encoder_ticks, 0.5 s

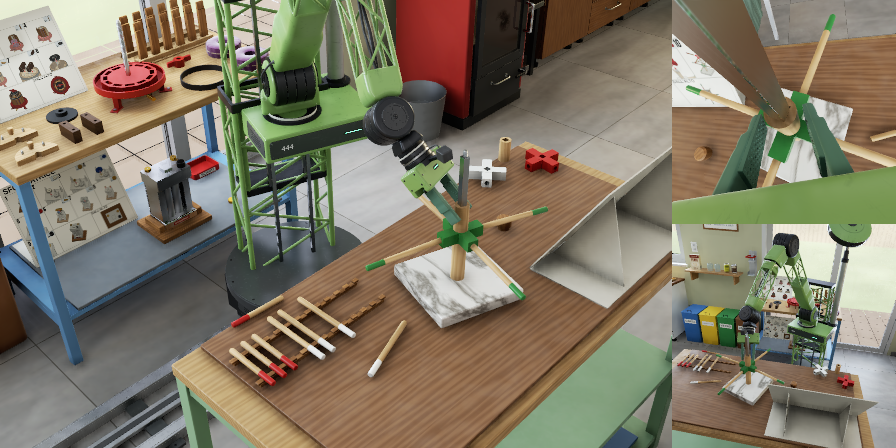R joints 5 32 110 91 26 -120, 929 37 1020, 59 39 -71, 55 -83 0, 43. Torso joints 588. Base. Camera 2073 -717 1972, -75 31 -58, 41 91 -4
2099,2417,3296,3083,2342,681,43,588,0,0,2048

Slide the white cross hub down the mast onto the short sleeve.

2093,2370,3338,2934,2459,632,43,588,0,0,2048
